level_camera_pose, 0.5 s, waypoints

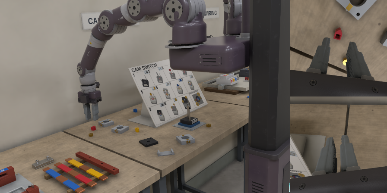R 300 267 1650, -64 67 38, 51 -1 86, 13. L -274 402 1249, -1 100 0, 90 1 -43, 31. Base. Camera 466, -2 25 97, 100 8 0
R575567663436567538551499586013 L432600562499600500590501457031 B500500500

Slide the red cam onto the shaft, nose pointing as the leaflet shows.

R575567663436567538551499586012 L431613563499600501585501448031
